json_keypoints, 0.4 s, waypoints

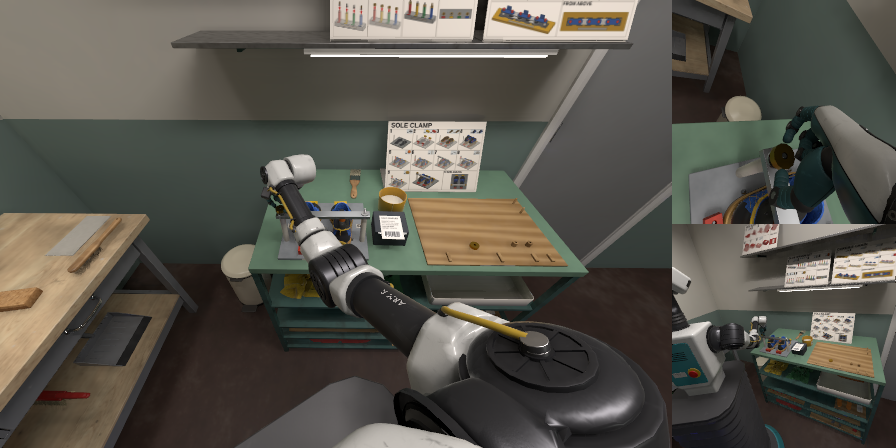R 687 -194 157, 1 -1 -100, 94 33 1, 20, tips 14 23 106, 22 72 108, 6 45 70, -10 42 62, -22 41 56. Base. Head -30 45. Camera 64 -44 710, 61 -35 -71, -50 -87 0
{"arm": {"points": [686.2, -192.2, 277.1, 668.5, -200.2, 157.0, 706.4, -187.0, 157.2], "thumb": [14.2, 23.0, 106.5], "index": [21.7, 71.5, 108.1], "middle": [6.4, 44.5, 69.6], "ring": [-9.7, 42.1, 61.9], "little": [-21.5, 40.9, 55.7]}, "base": [0.0, 0.0, 0.000], "head": [-0.524, 0.785]}

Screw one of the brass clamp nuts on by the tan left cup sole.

{"arm": {"points": [686.4, -192.5, 276.9, 674.5, -198.5, 156.9, 700.6, -189.4, 157.0], "thumb": [7.7, 32.5, 105.5], "index": [28.8, 61.2, 106.2], "middle": [6.5, 44.5, 68.9], "ring": [-9.8, 42.1, 62.0], "little": [-21.3, 40.9, 55.7]}, "base": [0.0, 0.1, 0.000], "head": [-0.522, 0.784]}
